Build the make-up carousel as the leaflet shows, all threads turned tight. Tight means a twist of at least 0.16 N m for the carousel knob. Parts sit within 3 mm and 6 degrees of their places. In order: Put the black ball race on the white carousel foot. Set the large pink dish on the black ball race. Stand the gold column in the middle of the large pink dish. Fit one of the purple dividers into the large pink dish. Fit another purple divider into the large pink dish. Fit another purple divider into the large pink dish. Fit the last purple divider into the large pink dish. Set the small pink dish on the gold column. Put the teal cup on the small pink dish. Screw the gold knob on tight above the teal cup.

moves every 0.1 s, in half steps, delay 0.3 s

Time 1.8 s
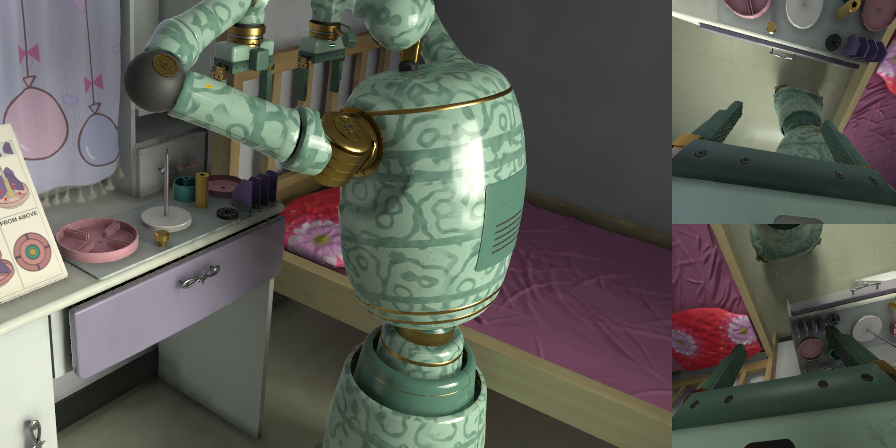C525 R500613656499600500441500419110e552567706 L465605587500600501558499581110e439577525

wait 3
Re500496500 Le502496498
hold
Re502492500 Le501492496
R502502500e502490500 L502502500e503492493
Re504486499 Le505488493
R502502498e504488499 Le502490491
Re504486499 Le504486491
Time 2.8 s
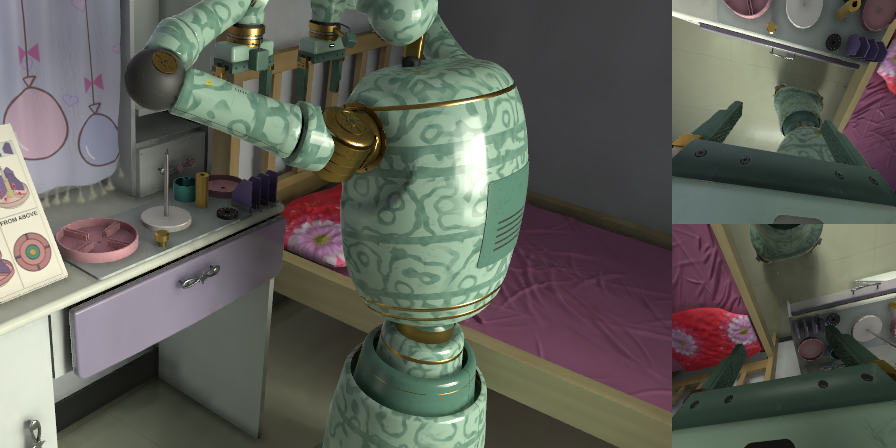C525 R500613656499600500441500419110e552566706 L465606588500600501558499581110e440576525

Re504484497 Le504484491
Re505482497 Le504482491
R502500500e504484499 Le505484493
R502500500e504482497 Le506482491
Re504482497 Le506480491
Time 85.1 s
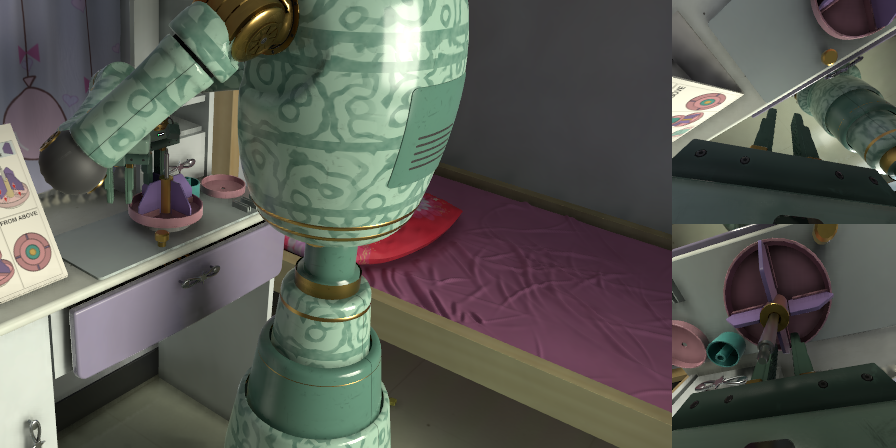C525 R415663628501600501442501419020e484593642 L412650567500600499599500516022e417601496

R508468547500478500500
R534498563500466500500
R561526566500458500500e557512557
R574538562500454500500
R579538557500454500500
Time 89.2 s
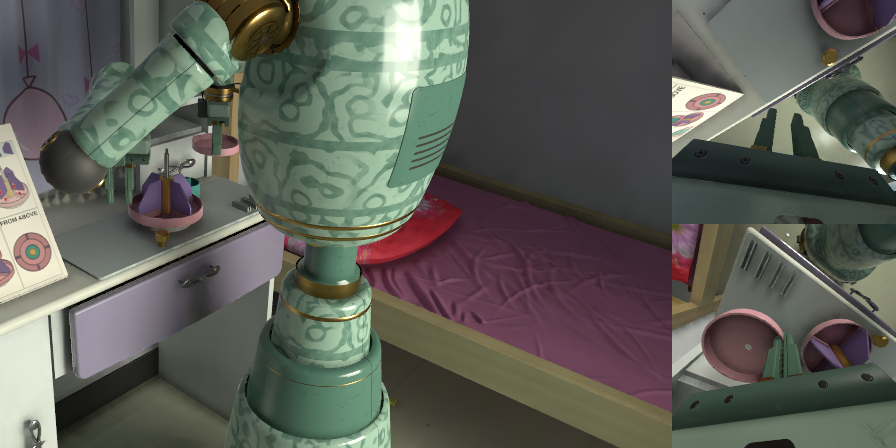C525 R443648648500600501517501401002e511588671 L412650567500600499599500516022e417601496

R460468414
R464474421
R473480440498500500500
R483486460
R493494481
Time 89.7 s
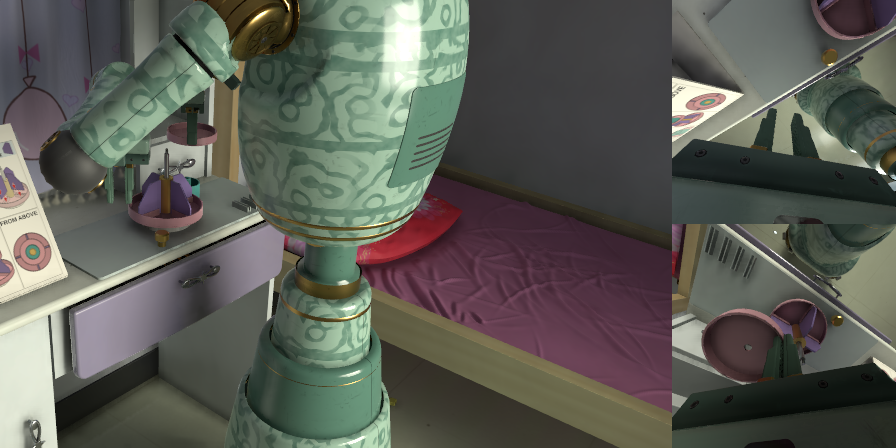C525 R433637625500600502517501401002e493584662 L412650567500600499599500516022e417601496

R499498494500500500500
R500498500
hold
hold
hold
R496500491
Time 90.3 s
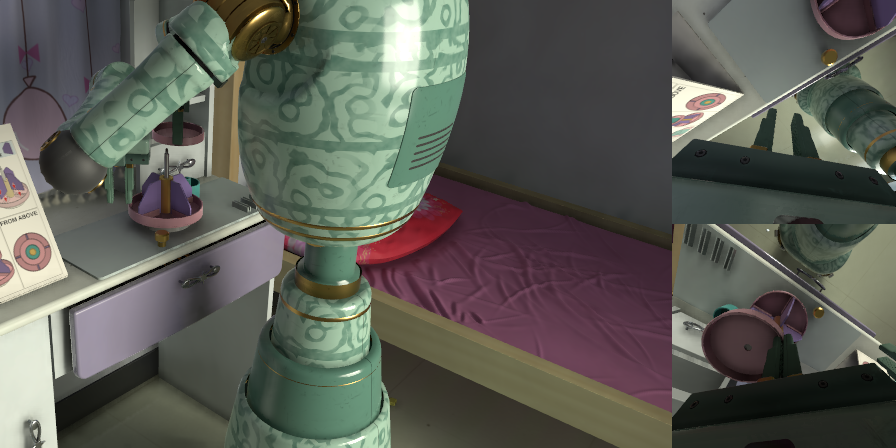C525 R429635617500600501517501401002e489583659 L412650567500600499599500516022e417601496

R490500477
R482500465
R479500461
R487506470
R493514483
R499520494
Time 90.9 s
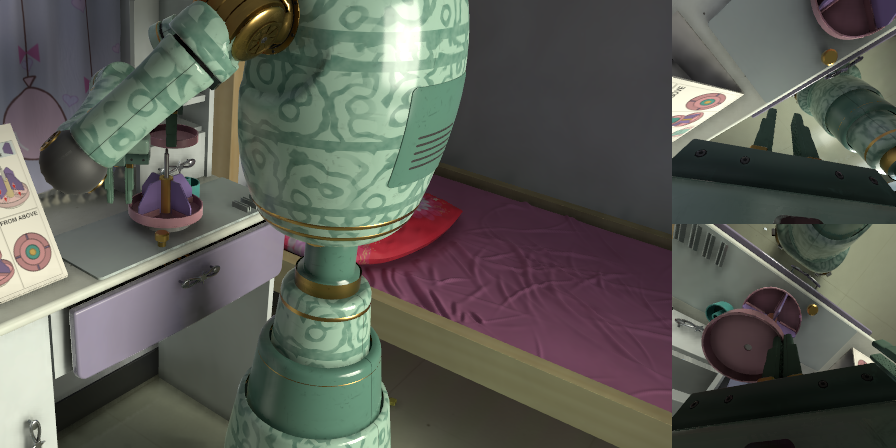C525 R426635611501600501517501401002e484583653 L412650567500600499599500516022e417601496

R500520498
R500522500
R500524500
R502530500
R502536502
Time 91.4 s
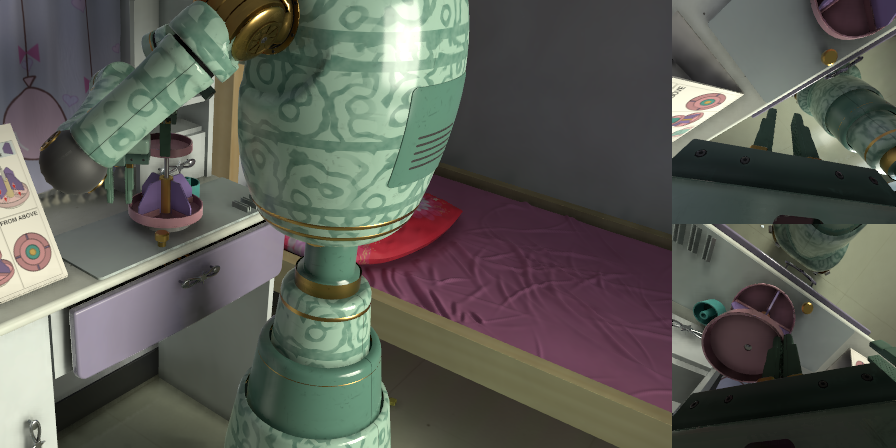C525 R425641609501600501517501401002e484586650 L412650567500600499599500516022e417601496

R500548500
R500550500
R500542500
R500528500
R500512500
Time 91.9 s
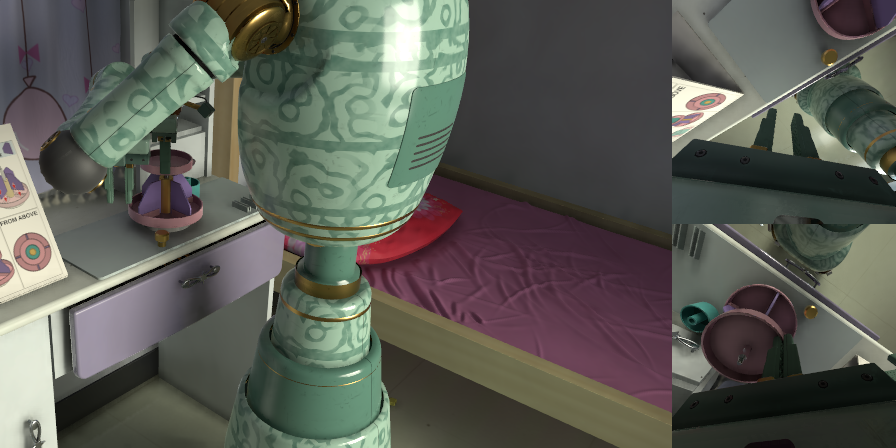C525 R425652609501600501517501401002e486591647 L412650567500600499599500516022e417601496

hold
hold
R502500500500500500520
hold
hold
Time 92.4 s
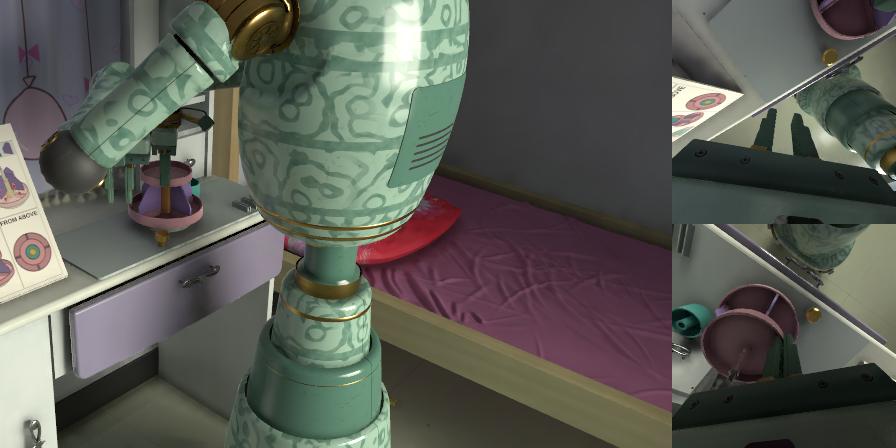C525 R425655609500600501517501401002e487593646 L412650567500600499599500516022e417601496

hold
R500488500
R502470502
R518460511500506500507
R547464526500516500500
